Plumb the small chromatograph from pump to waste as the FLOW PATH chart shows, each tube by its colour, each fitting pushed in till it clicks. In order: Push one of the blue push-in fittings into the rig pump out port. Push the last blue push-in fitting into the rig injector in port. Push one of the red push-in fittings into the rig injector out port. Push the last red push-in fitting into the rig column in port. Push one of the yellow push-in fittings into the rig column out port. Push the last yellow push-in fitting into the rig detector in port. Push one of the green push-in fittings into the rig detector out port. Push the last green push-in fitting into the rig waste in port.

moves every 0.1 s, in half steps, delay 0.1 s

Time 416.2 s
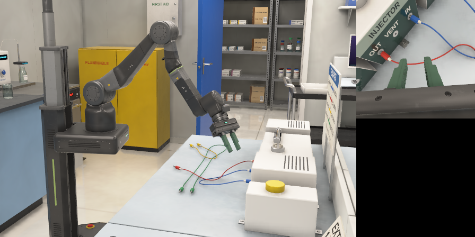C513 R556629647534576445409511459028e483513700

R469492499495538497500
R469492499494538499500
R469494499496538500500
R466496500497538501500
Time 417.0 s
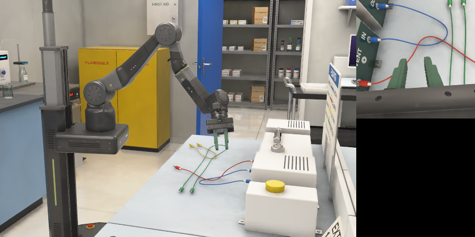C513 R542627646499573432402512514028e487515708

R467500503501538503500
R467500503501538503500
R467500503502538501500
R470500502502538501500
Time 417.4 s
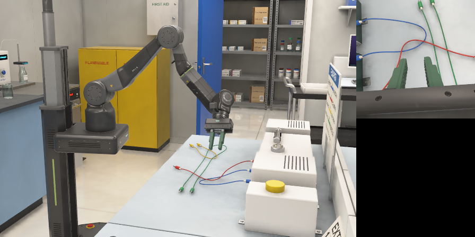C513 R535627647478574436410510542028e490518709

R469500504502538501500
R469502504502538501500
R469502504502538501500
R469502504502538501500
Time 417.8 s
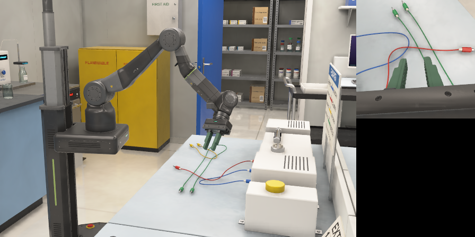C513 R529628647461575446426509566028e492521708

R470502505502538501500
R470504505502538501500
R472504505502538501500
R472504505502538501500
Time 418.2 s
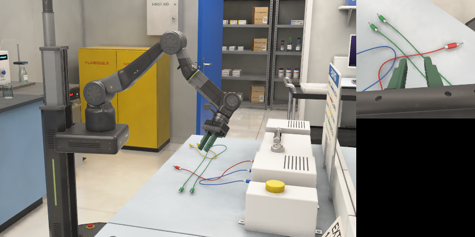C513 R523629648447575460448508585028e493524704

R472506505503538499500
R474506506503538499500
R474504506503538499500
R476506507503538499500
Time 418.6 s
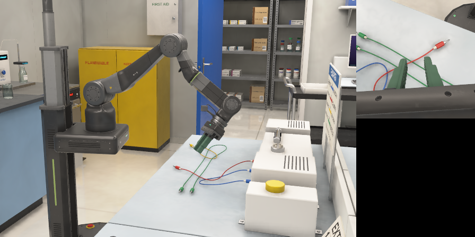C513 R517630649438576478474506596028e493527699

R476508507503538499500
R477508508503538499500
R477506508503538499500
R478506507503538499500
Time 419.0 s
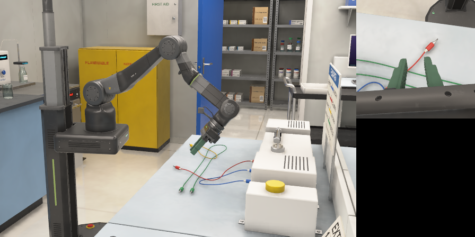C513 R512632651435576498502504600028e493529694

R481508506503538499500
R482508508501538498500
R484508509501538498500
R483508507501538498500
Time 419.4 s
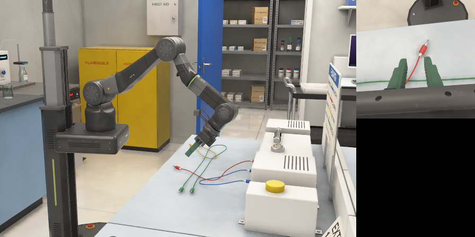C513 R508634652438577517531503595028e490530688

R484510505502538496500
R485510508502538496500
R486510509501538498500
R487510507501536498500
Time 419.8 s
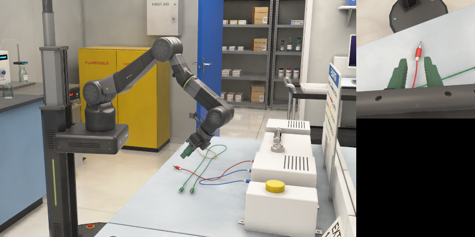C513 R505637653447578535557501582028e487530682

R486512504501530498500
R488510505501522498500
R493506505501512498500
R496500503
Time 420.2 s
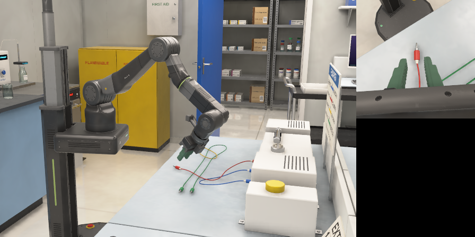C513 R503639654456578545572500569028e484529677

hold
hold
R489514512500504500500
R481530524500506500500
R479536527500506500500
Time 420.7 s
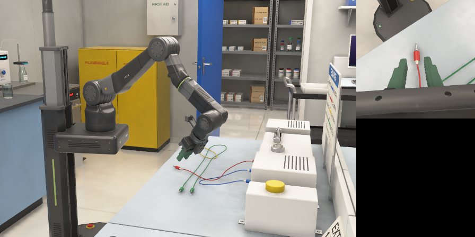C513 R502641655457578546573500568028e484529677

R483536523
R488532514
R493526510
R495518504
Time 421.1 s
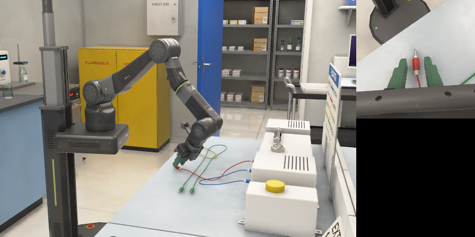C513 R499649659459578548575500566028e485531676

R498512504
hold
hold
R499500502498502499472
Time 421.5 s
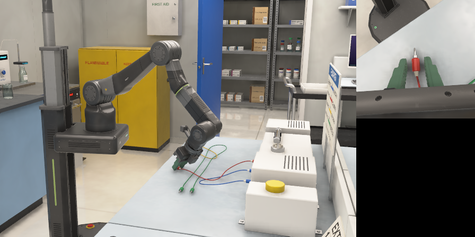C513 R498652659458578547575500566028e486533676

hold
R499500502500500500500
hold
hold
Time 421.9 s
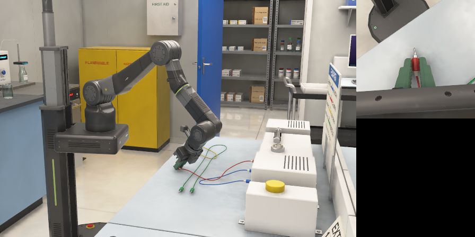C513 R498652659459578548575500566012e486533676

hold
R509474505500504500500
R522450510499510502500
R527446512496520503500
R526458514496532503500
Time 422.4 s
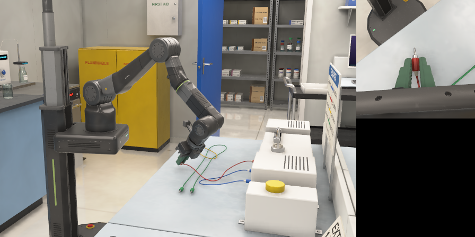C513 R502645660461578549579501562012e485530677

R525468513498538504500
R525474513499540506500
R527478512499538506500
R527480512497538505500
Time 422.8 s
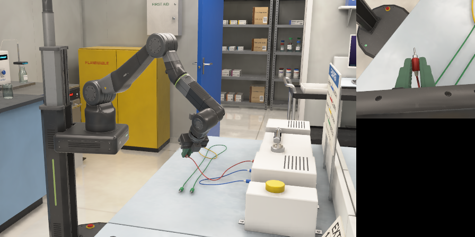C513 R508639663472577557593506537012e482525678

R529482513498540504500
R531484514500540504500
R532484513500538504500
R534486514500538504500
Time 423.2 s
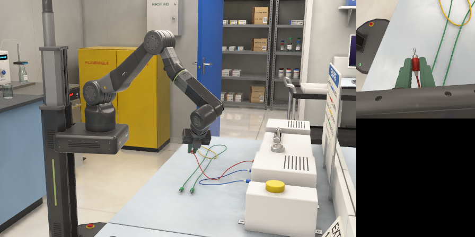C513 R514635666487577562599510509012e479523678

R534488514500538504500
R534490514499538506500
R536492513500538504500
R538494514502538505500
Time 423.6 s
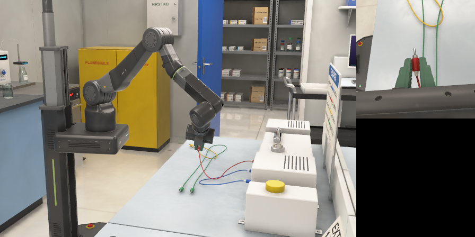C513 R522633668502577563597514480012e478520679

R538494514502540505500
R538496514503540504500
R537496511503538504500
R540498510503538504500
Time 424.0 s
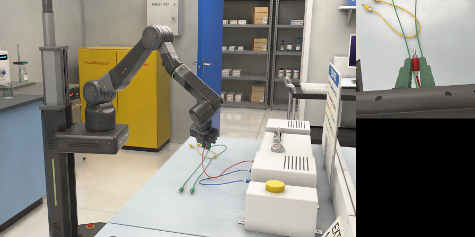C513 R531633671517577562586519453012e477518680

R540498510503538504500
R540500510503538504500
R541502508503538504500
R541502508503540504500
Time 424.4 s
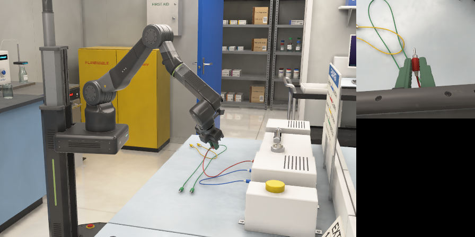C513 R540633673532576557569523431012e477517682

R541502508504540502500
R542504507504538502500
R542506507504538502500
R543506505504538502500
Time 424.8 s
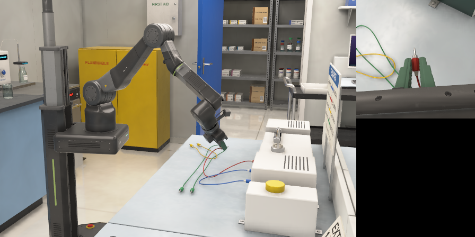C513 R550634674545576547545527415012e478516685

R541506504506538501500
R539506503506538501500
R540508501504540500500
R541508499504540500500
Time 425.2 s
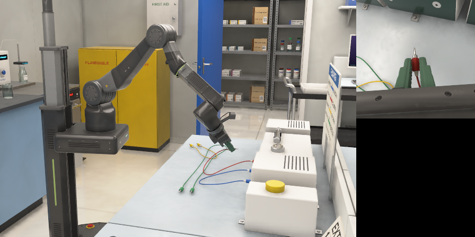C513 R559636674556575536518531407012e481517688

R541508499504538500500
R541506499504538500500
R540508497504538497500
R544510494504536497500
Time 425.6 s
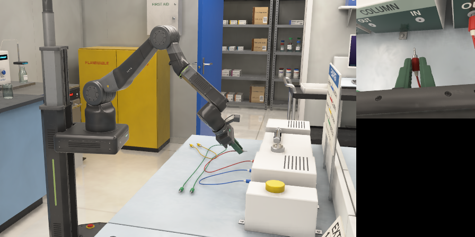C513 R568638674564574521491535407012e484518692

R547510493504528497500
R544510494502518496500
R524506497
R506500501
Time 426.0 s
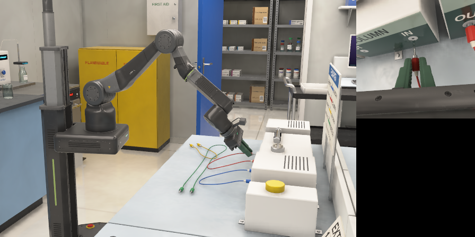C513 R578641672568572511475537411012e489522695

R499496502500502500500
hold
R499498502500500500500
R500498500
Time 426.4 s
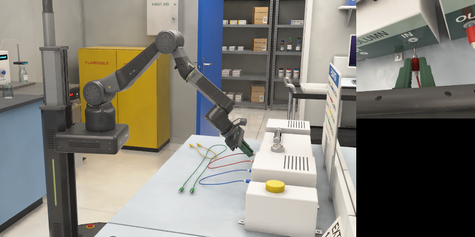C513 R578641673569572510474537411012e489523696

R507498499
R514498499
R516498500
R513500498
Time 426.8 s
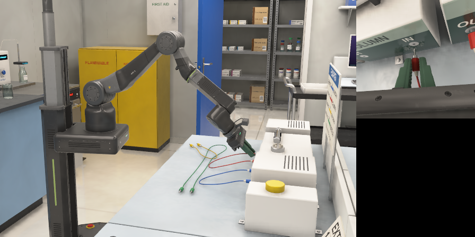C513 R581641672568572510474537411012e490524696

R511498497
R511498497
R513498498
R518500496
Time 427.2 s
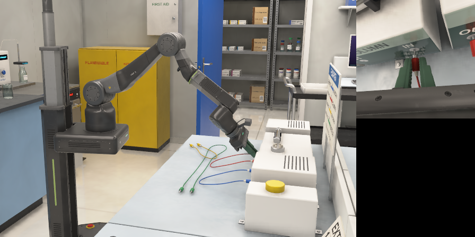C513 R583641671568572511474538411012e491525696

R522500496
R521500495
R521500495
hold
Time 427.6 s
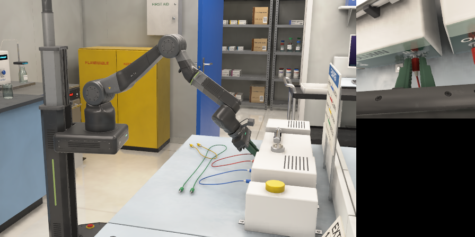C513 R585641671568573511474538411012e492527696

hold
R507500499
R503500499
R499498502
R495498502
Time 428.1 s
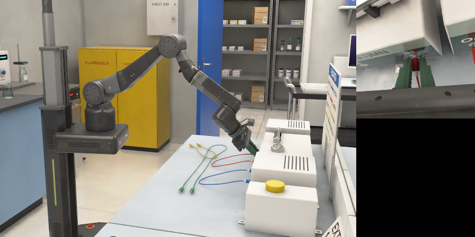C513 R585641671568573511474538411012e492527696

R494498503
hold
hold
R495498502500498500516
